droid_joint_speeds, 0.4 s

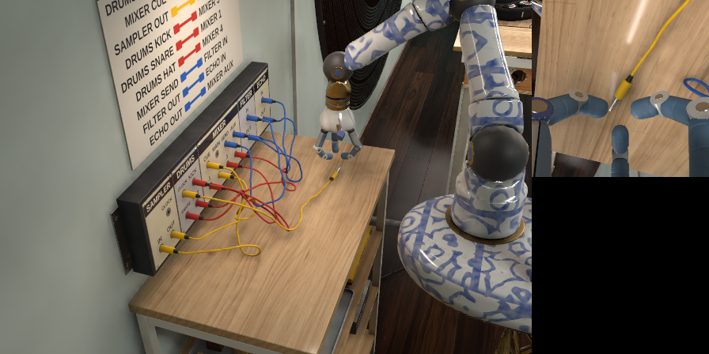R joints -107 -44 -118 112 -49 54 22, 442 -188 72, 0 1 -100, 99 -15 0, 25, tips 0 -22 132, 17 10 132, -18 10 132. Torso joints 582. Base. Camera 90 1079 896, 33 -76 -56, -93 -37 -5

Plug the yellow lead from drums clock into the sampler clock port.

[-0.30, -0.24, -0.21, 0.01, -0.29, -0.16, 0.11, 0.89, 0.000, 0.009, -0.001, -0.010, -0.006, 0.000, 0.011, -0.007, 0.000, 0.000, 0.000, 0.000, 0.000]
